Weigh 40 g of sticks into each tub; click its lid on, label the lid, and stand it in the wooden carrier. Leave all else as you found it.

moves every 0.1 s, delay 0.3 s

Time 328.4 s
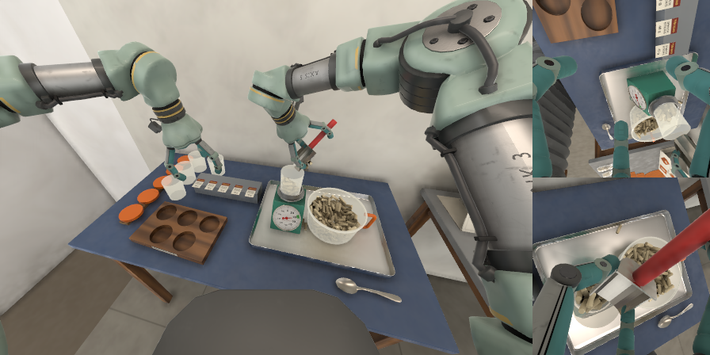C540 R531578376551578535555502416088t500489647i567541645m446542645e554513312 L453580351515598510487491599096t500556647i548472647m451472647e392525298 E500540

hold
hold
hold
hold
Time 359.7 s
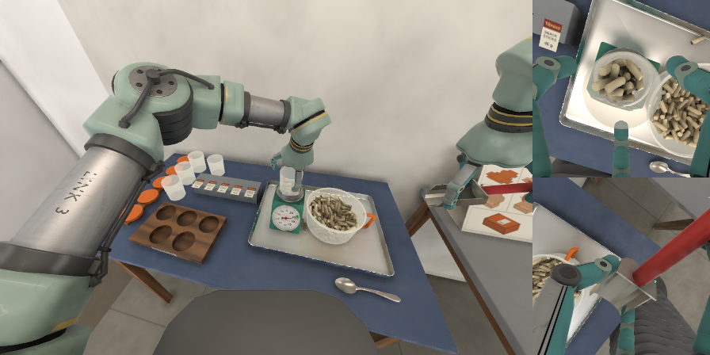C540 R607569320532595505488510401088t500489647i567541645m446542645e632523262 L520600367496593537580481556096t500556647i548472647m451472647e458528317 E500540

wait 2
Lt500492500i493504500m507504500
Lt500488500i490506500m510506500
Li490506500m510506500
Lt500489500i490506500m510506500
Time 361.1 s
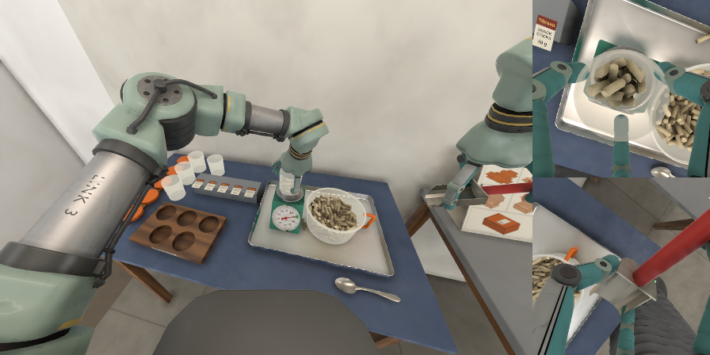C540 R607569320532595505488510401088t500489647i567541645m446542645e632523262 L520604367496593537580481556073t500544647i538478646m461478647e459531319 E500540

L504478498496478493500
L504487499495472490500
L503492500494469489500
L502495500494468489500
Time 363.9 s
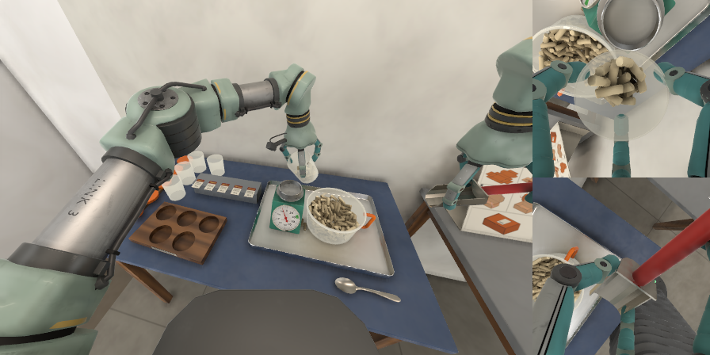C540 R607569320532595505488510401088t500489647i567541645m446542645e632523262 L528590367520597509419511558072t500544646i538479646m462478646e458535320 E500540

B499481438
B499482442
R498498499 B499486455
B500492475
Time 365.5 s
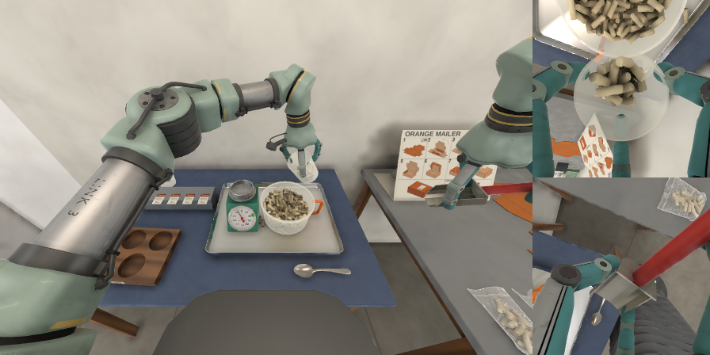C540 R607569320532595505488510401088t500489647i567541645m446542645e631523262 L528590367520597510419511558072t500544646i538479646m462478646e458535320 E500540

L498518499
L497534499
L496535499
hold
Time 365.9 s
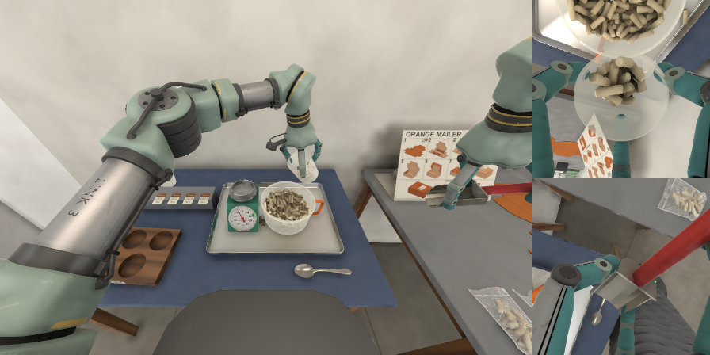C540 R607569320532595505488510401088t500489647i567541645m446542645e632523262 L528590367520597509419511558072t500544646i538479646m462478646e458535320 E500540

hold
L499499498
hold
hold
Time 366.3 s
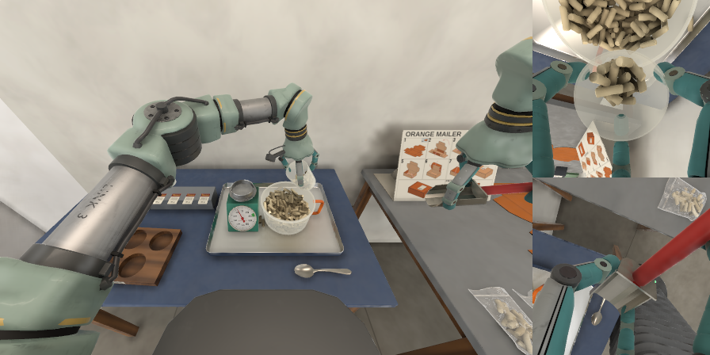C540 R607569320532595505488510401088t500489647i567541645m446542645e632523262 L527599367520597509419511558072t500544646i538479646m462478646e457541322 E500540

R498496499
R498492499e499494503 Le503500501
R498487499e499489502 L499499499e503498502
R499483499e500484502 L499499498e502496502
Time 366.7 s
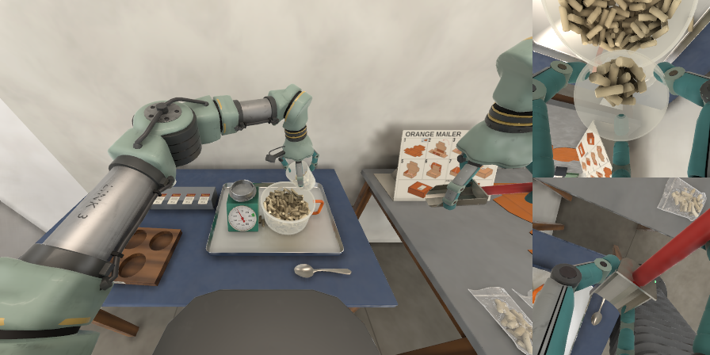C540 R607569320532595505488510401088t500489647i567541645m446542645e632523262 L527600367520597510419511558072t500544646i538479646m462478646e456541322 E500540

R499480498e500481502 Le502495502
R499477498e500479502 Le502494503
R499474499e500476503 Le502493502
R499474499e499476503 Le502492502
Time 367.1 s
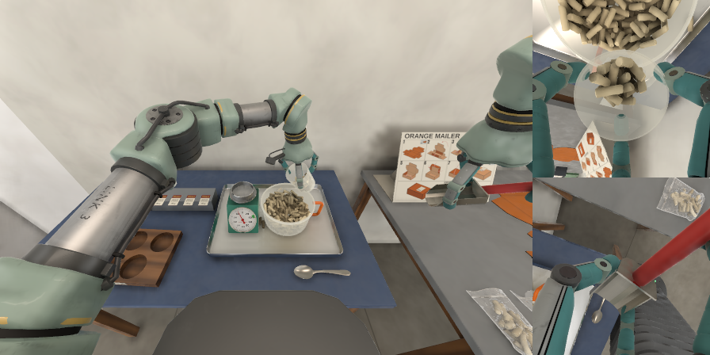C540 R607569320532595505488510401088t500489647i567541645m446542645e632523262 L528602367520597509419511558072t500544646i538479646m462478646e456543322 E500540

R499474499e499476503 Le503493502
R499476498e499478502 Le503493501
R499478498e499479502 L499498499e503494501
R499482499e499483503 Le503495501
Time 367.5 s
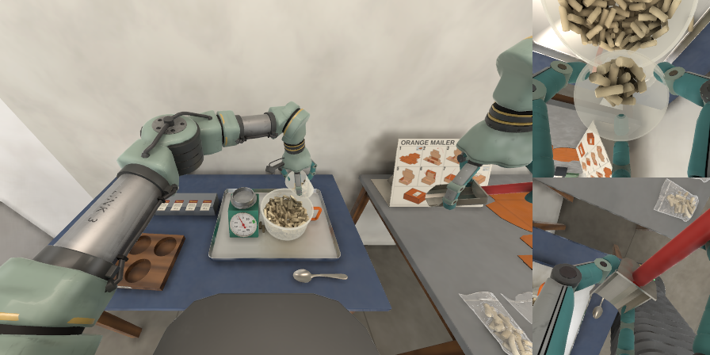C540 R607569320532595505488510401088t500489647i567541645m446542645e632523262 L528611367520597509419511558072t500544646i538479646m462478646e456548323 E500540

R499486499e499487503 L499497499
R498491499 L498498498
hold
hold
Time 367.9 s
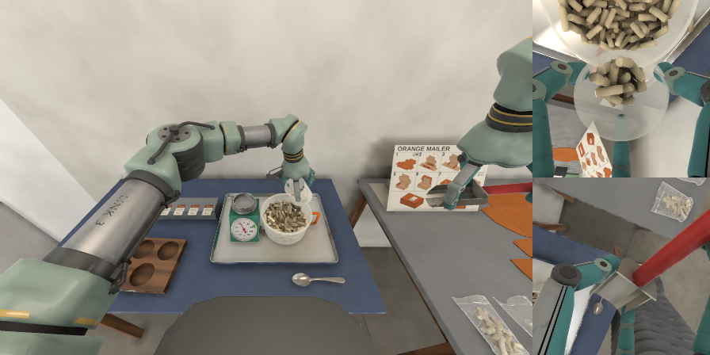C540 R607569320532595505488510401088t500489647i567541645m446542645e632523262 L528618367520597509419511558072t500544646i538479646m462478646e456552324 E500540

hold
hold
L497498498506500490500m511507498
L494498498511499479500
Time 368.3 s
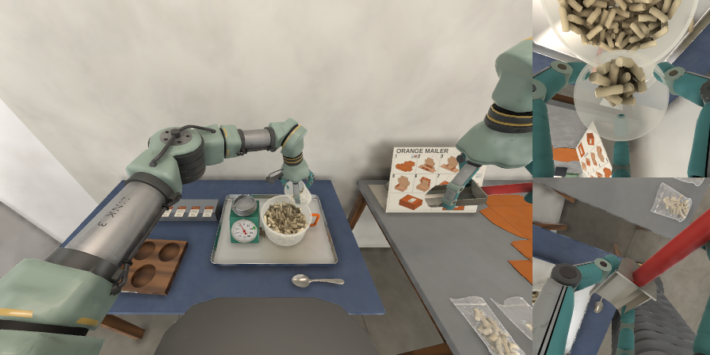C540 R607569320532595505488510401088t500489647i567541645m446542645e632523262 L527620367520597509419511558072t500544646i538479646m462478646e456553324 E500540

L491500496515499469500
L489499495516500465500
L489500493516500464500
L489499493516500465500
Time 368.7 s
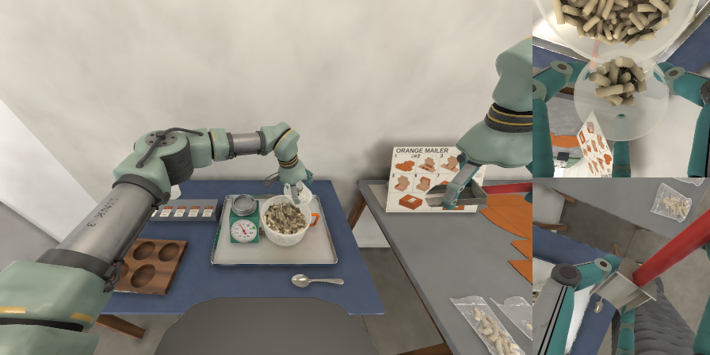C540 R606569320532595505488510401088t500489647i567541645m446542645e631523262 L527620367533593517421517559072t500544646i538479646m462478646e448555324 E500540

L490497493515500467500
L490495493514500469500
L489494493513501471500
L489495494512500473500
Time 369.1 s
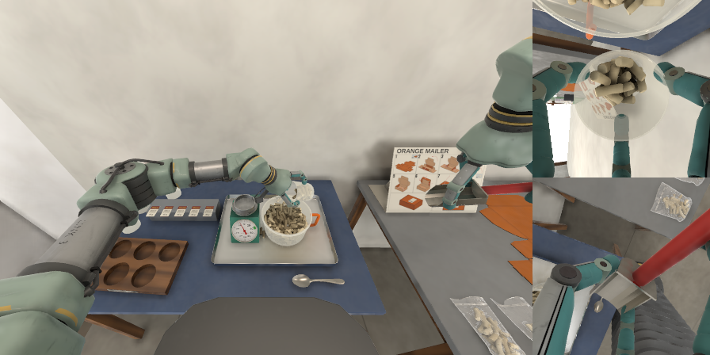C540 R607569320532595505488510401088t500489647i567541645m446542645e632523262 L525619366566568532432536563072t500544646i538479646m462478646e423572321 E500540

L489496495512500476500
L490497495511500478500
L493497496508500485500
L496498497
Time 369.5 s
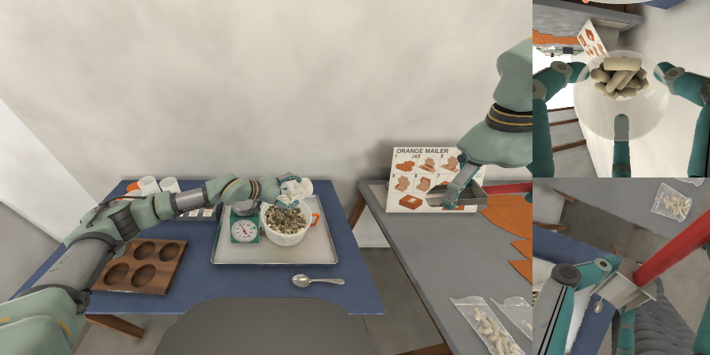C540 R607569320532595505488510401088t500489647i567541645m446542645e632523262 L522617365584537540446547570072t500544646i538479646m462478646e410593311 E500540

hold
hold
Lt500488498i486508497m514508497
hold
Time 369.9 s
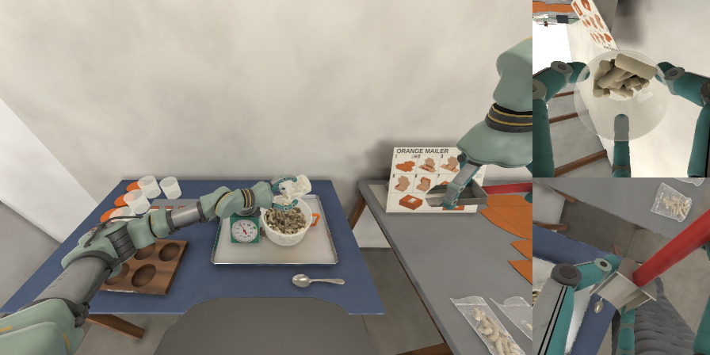C540 R607569320532595505488510401088t500489647i567541645m446542645e632523262 L520616364588519543454549574072t500544646i538479646m462478646e407603304 E500540

L499498498
hold
L499497498
hold
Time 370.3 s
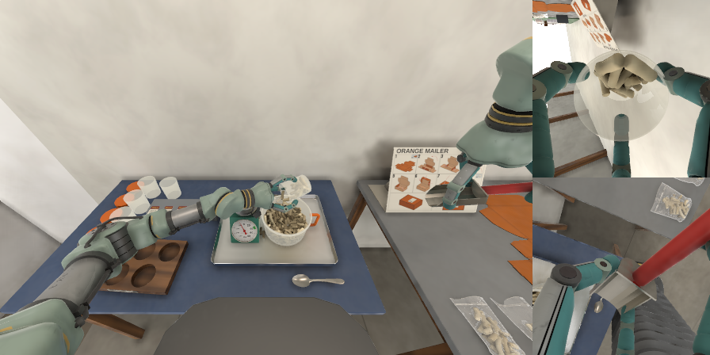C540 R607569320532595505488510401088t500489647i567541645m446542645e632523262 L520616364589519543454549574071t500544646i538478646m462478646e407604304 E500540

hold
hold
L495499496505500488500
L492500494508500480500
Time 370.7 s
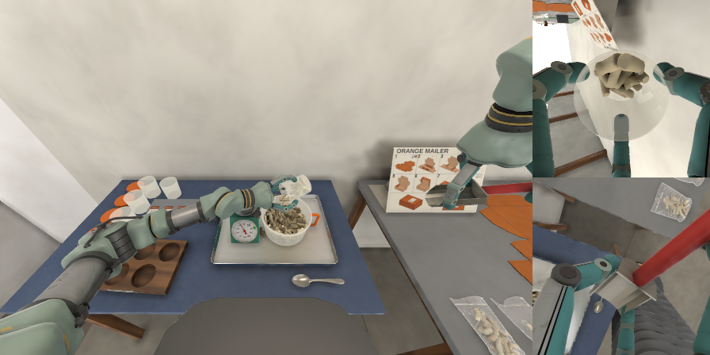C540 R607569320532595505488510401088t500489647i567541645m446542645e632523262 L520616364589519542454549574071t500544646i538478646m462478646e407604304 E500540

L495501496503500490500
L502498500496500508500e503488509
L506496502493500515500
L504498500495500511500
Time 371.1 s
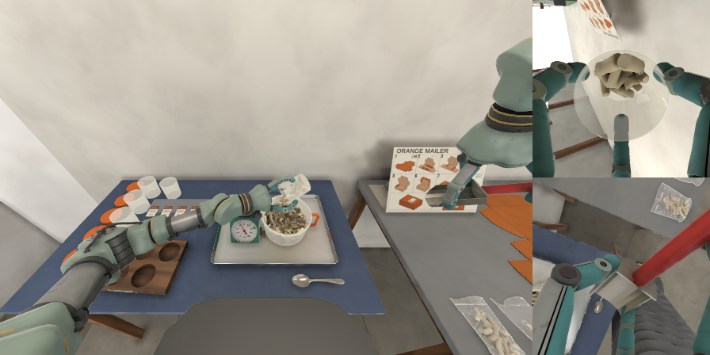C540 R607569320532595505488510401088t500489647i567541645m446542645e632523262 L519616363590505543461550577071t500544646i538478646m462478646e406606302 E500540

hold
R499498498
hold
hold
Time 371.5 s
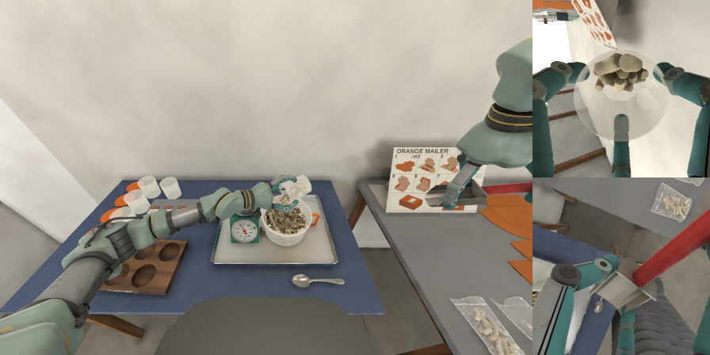C540 R607569320532595505488510401088t500489647i567541645m446542645e632523262 L520616364589518542455550574071t500544646i538478646m462478646e407604304 E500540

L500498499500500502500
L504498501497500509500
L508499503493500518500
L511500504488500526500
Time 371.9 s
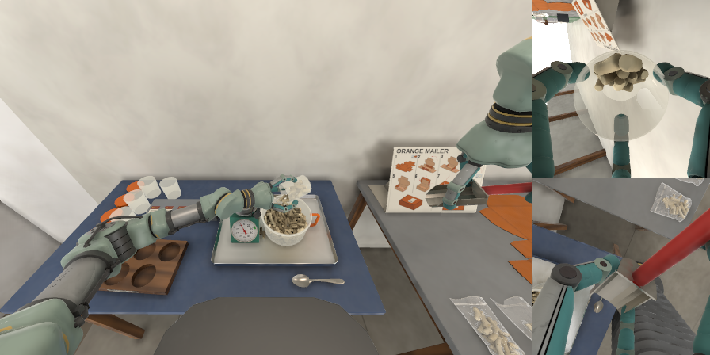C540 R607569320532595505488510401088t500489647i567541645m446542645e632523262 L520616364589519542454550574071t500544646i538478646m462478646e407603304 E500540

L512502504485500532500e530436538
L511502504484500534500e541428539
L510501504484500535500
L509499504484500535500
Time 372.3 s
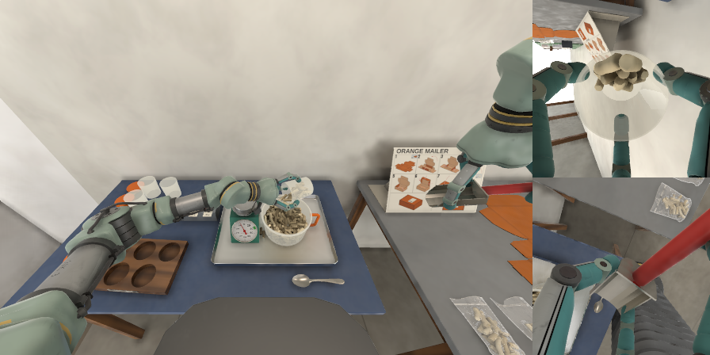C540 R607569320532595505488510401088t500489647i567541645m446542645e632523262 L523618365583541539444546569071t500544646i538478646m462478646e410596310 E500540

L509496503484500535500
L508494502484500535500
L506495501486500532500
L504496499490500522500
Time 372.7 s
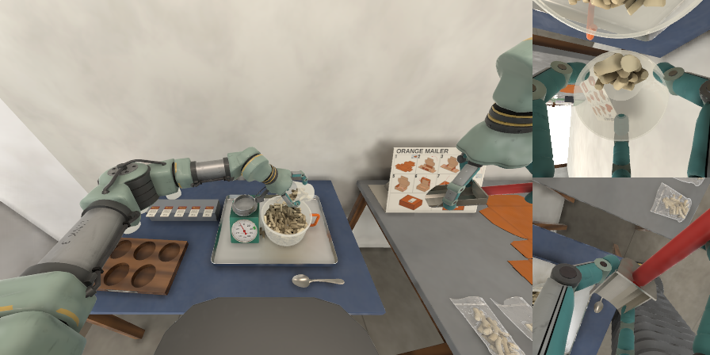C540 R607569320532595505488510401088t500489647i567541645m446542645e632523262 L526620367558576528428532562071t500544646i538478646m462478646e424573321 E500540

L501497499
hold
L497498499
hold
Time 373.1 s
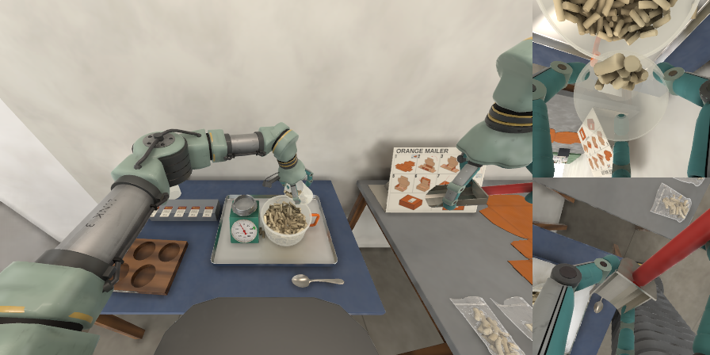C540 R607569320532595505488510401088t500489647i567541645m446542645e631523262 L527619367529595514420516558071t500543646i538478646m462478646e447556324 E500540

hold
hold
L501499498
L500499499
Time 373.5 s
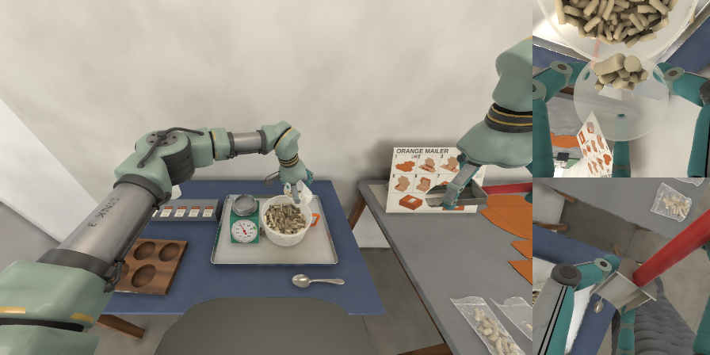C540 R607569320532595505488510401088t500489647i567541645m446542645e632523262 L527619367528595514420515558071t500543646i538478646m462478646e449555324 E500540

L499499499500500500500
hold
hold
hold
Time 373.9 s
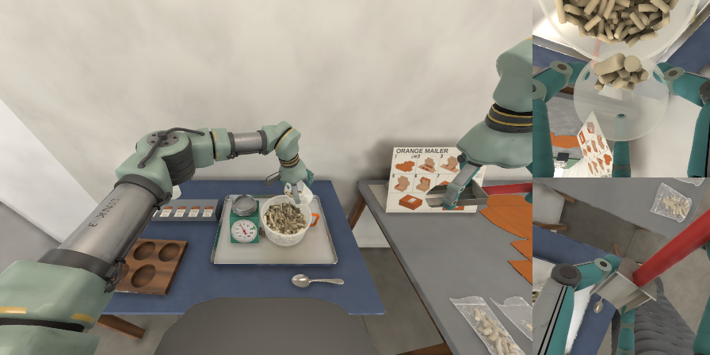C540 R607569320532595505488510401088t500489647i567541645m446542645e632523262 L527619367528595514420515558071t500543646i538478646m462478646e449555324 E500540

hold
R499499499
R499502499e499504503 Le504501500
R499507499e499509503 L499497498e504503499
R499512498e499514502 Le504505499
R499516498e499518502 Le503508499
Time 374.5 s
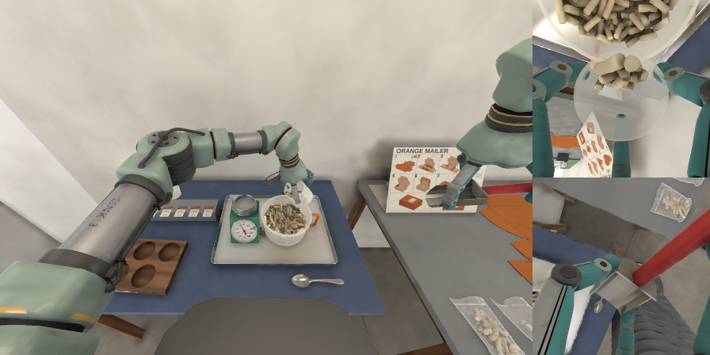C540 R607569320532595505488510401088t500489647i567541645m446542645e632523262 L527619367528595514420515558071t500543646i538478646m462478646e449555324 E500540

R499518498e499521502 L499497499e503509499
R499521499e499523503 Le503510498
R498522499e499525503 Le504511498
R498522499e499525503 Le504511498
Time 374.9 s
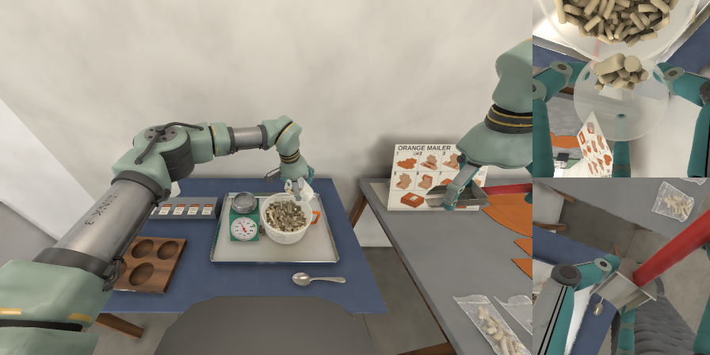C540 R607570320532595505488510401088t500489647i567541645m446542645e632522262 L528615367528595514420515558071t500543646i538478646m462478646e450552324 E500540

R498521499e499524502 Le504511498
R499519499e499521502 Le504510498
R499516499e499518502 L499499498e504509498
R499512498e499514502 Le504508498
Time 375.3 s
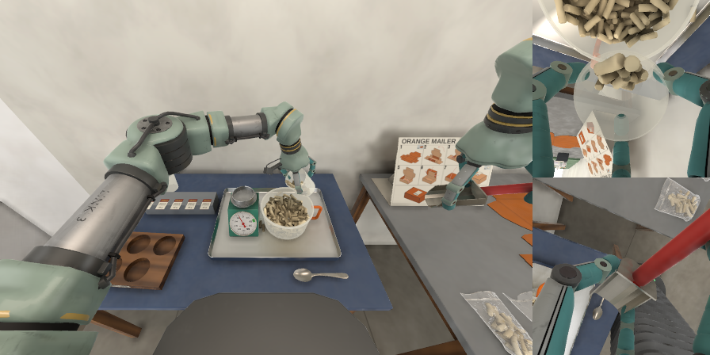C540 R607569320532595505488510401088t500489647i567541645m446542645e632522262 L528606367528595514420515558071t500543646i538478646m462478646e450546324 E500540

R499508498e499510502
hold
hold
hold
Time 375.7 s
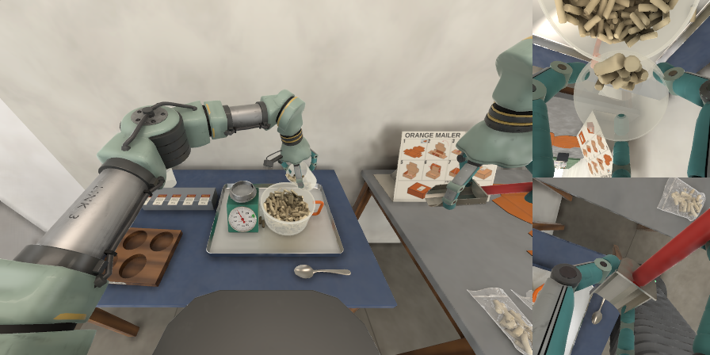C540 R607569320532595505488510401088t500489647i567541645m446542645e632523262 L528600367528595514420515558071t500543646i538478646m462478646e450543323 E500540

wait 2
L496492499501504502500
L495485499502509504500
L494484500504518507500
L496489499506526510500
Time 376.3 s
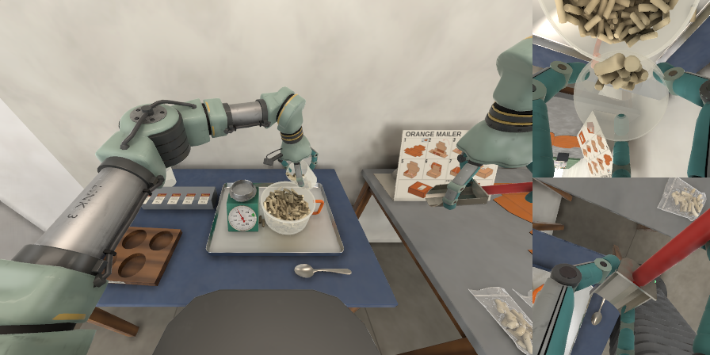C540 R607569320532595505488510401088t500489647i567541645m446542645e632523262 L528599367528595514420515558071t500543646i538478646m462478646e450543323 E500540

L496495499507531512500
L497496499508533513500
L496496499507534513500
L496496498508534514500
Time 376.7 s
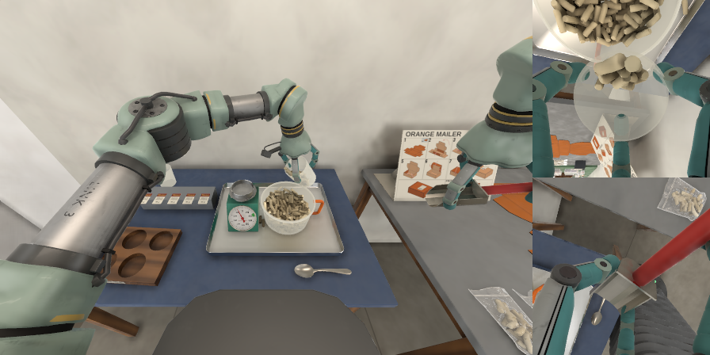C540 R607569320532595505488510401088t500489647i567541645m446542645e632523262 L526595368524596513430508571071t500543646i538478646m462478646e452539322 E500540

L495496498507534514500
L495497498508534513500
L494496499507534513500
L494497499508534513500
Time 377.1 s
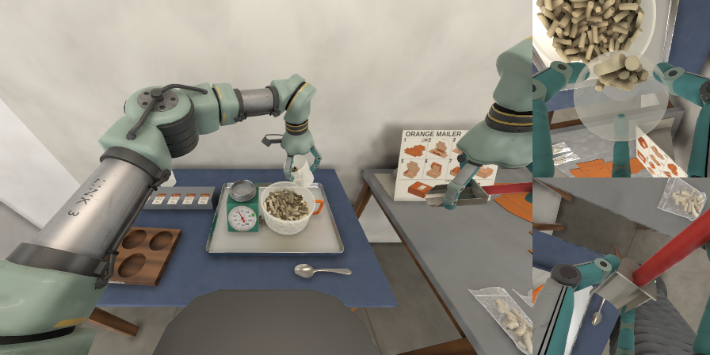C540 R607569320532595505488510401088t500489647i567541645m446542645e632523262 L525594368514598514463492593071t500543646i538478646m462478646e458535320 E500540

L495497499508534514500
L495497498508533513500
L494497498507533513500
L494496498507533513500
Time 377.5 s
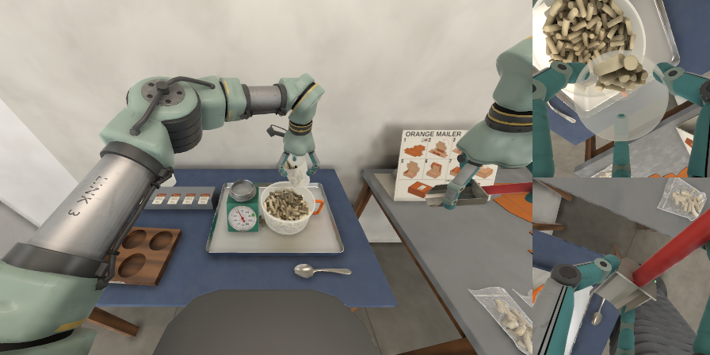C540 R607569320532595505488510401088t500489647i567541645m446542645e632523262 L523594368505598519505481598071t500543646i538478646m462478646e461532319 E500540

L494496499507534513500
L494497498507533513500
L494497499507530512500
L495498498506525510500
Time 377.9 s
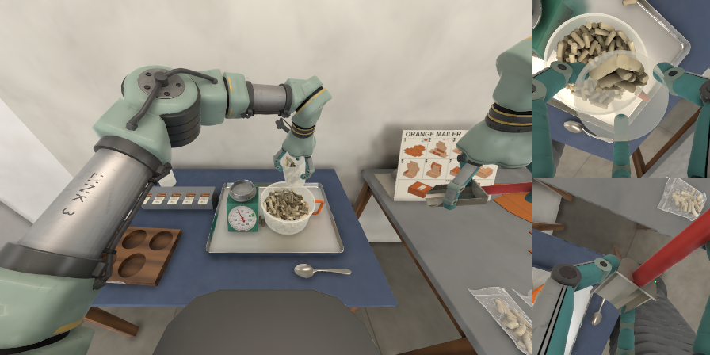C540 R607569320532595505488510401088t500489647i567541645m446542645e631523262 L522593368498596527545477586071t500543646i538478646m462478646e461528317 E500540

L497497498504516506500
L498498498
hold
hold
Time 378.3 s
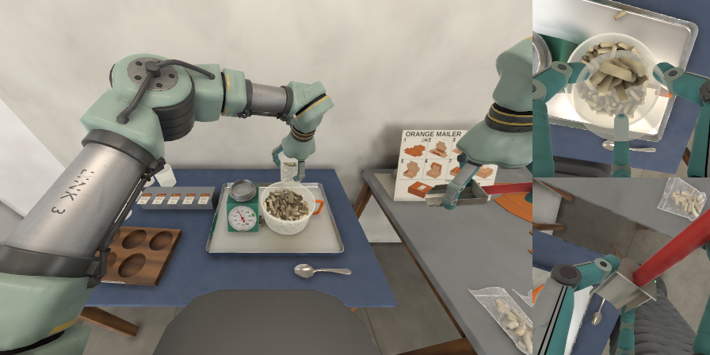C540 R607569320532595505488510401088t500489647i567541645m446542645e632523262 L520593368496593536576480562071t500543646i538478646m462478646e460525316 E500540

hold
hold
L498498499
hold
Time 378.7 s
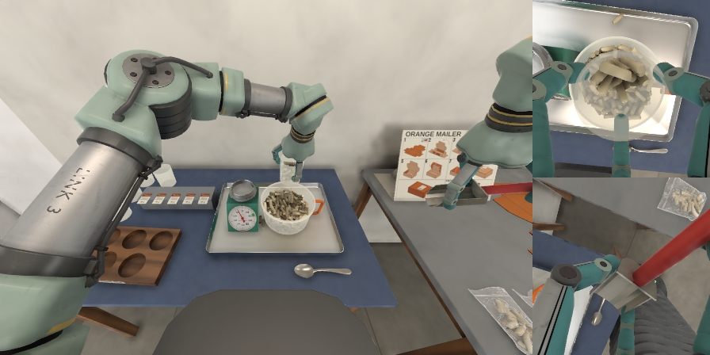C540 R607569320532595505488510401088t500489647i567541645m446542645e632523262 L520592368496593537580481556071t500543646i538478646m462478646e459524316 E500540

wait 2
B500500501
B500503511
B499509528
B498516547
B497520559
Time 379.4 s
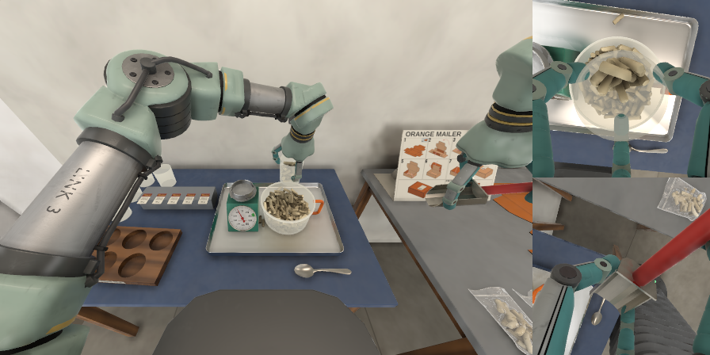C540 R607569320532595505488510401088t500489647i567541645m446542645e632523262 L520592369496593537580481557071t500543646i538478646m462478646e459524316 E500540

B498521562
B498519556
B499514541
B499507521
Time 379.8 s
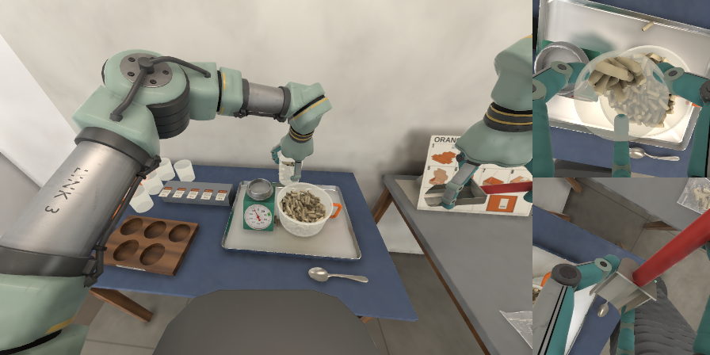C540 R606570320531595506488510401088t500489647i567541645m446542645e627523266 L519592369496593537580481557071t500543646i538478646m462478646e453524315 E500540

hold
hold
hold
hold
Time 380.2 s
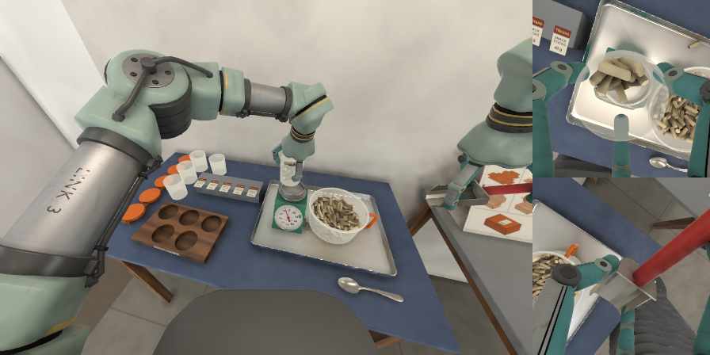C540 R608569320532594505488509401088t500489647i567541645m446542645e634523262 L521592368497593537580480557071t500543646i538478646m462478646e461524316 E500540

hold
hold
hold
hold
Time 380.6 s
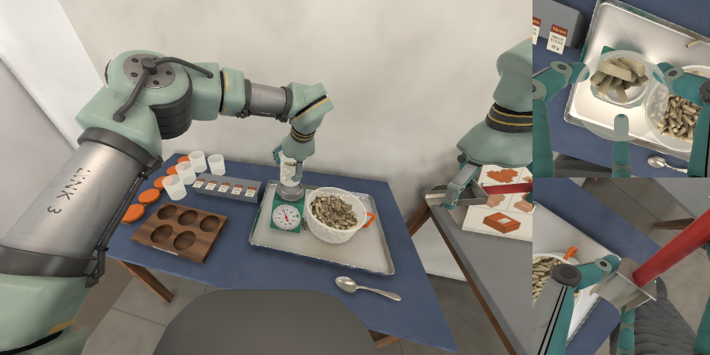C540 R607569320531595505488510401088t500489647i567541645m446542645e631523262 L520592369496593537580481557071t500543646i538478646m462478646e458524316 E500540

L503505497
R499498499 L505511497499501501500
L506516497
L505516498
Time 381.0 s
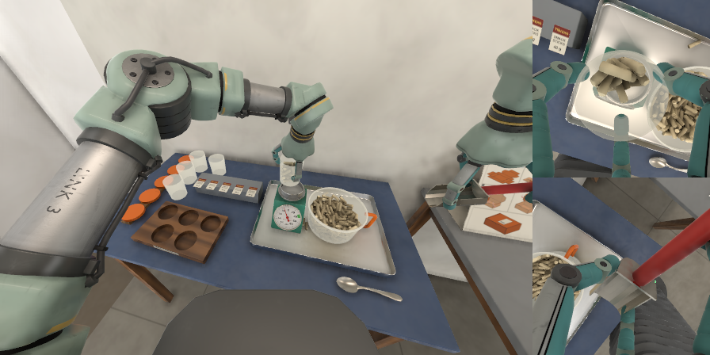C540 R607569320532595505488510401088t500489647i567541645m446542645e632523262 L520592368496593537580481557071t500543646i538478646m462478646e459524316 E500540

L502515498
L500515498
L499514498
L499513498
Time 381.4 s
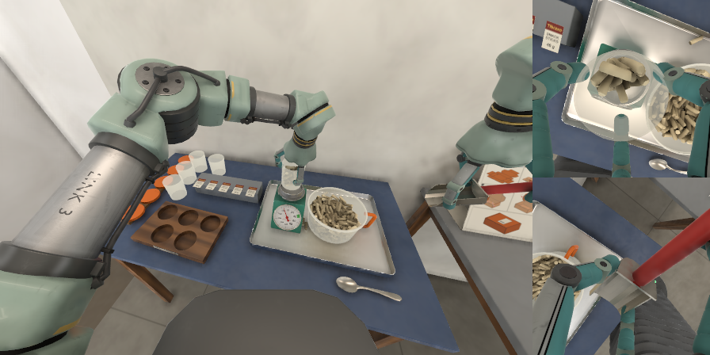C540 R607569320532595505488510401088t500489647i567541645m446542645e631523263 L522596368495593536581482556071t500543646i538478646m462478646e462527317 E500540

L499509498
hold
hold
hold
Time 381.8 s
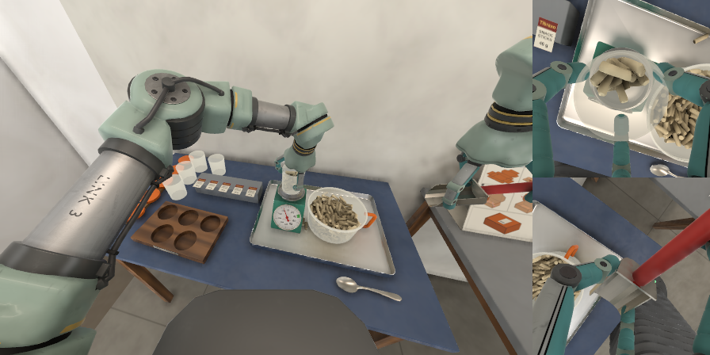C540 R607569320532595505488510401088t500489647i567541645m446542645e631523262 L522602368495593536581482556071t500543646i538478646m462478646e462530318 E500540

hold
Lt500493499i491506499m509505499
Lt500498500i498501500m502501500
Lt500501500i501499500m499499500
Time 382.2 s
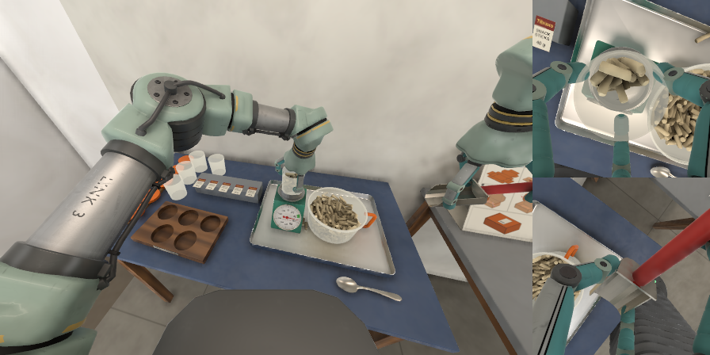C540 R607569320532595505488510401088t500489647i567541645m446542645e631523262 L522604368496593536581482556071t500543646i538478646m462478646e462531318 E500540

Lt500503500i502499500m498499500
Lt500504500i503499500m497499500
Lt500505500i504498500m496498500
Lt500510500i509495500m491495500
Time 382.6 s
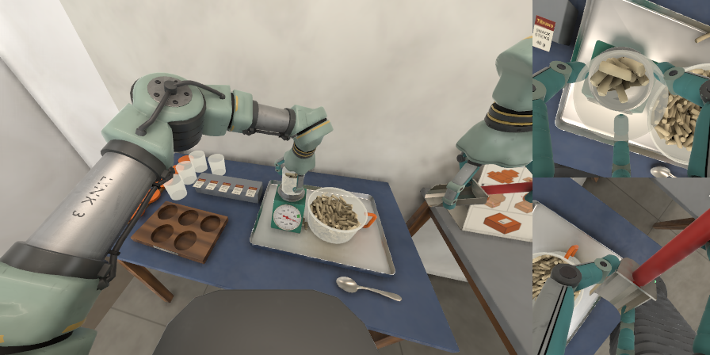C540 R607569320532595505488510401088t500489647i567541645m446542645e631523262 L522604368496593536581482556073t500544647i539477647m461478647e462531318 E500540

hold
hold
hold
L499493499
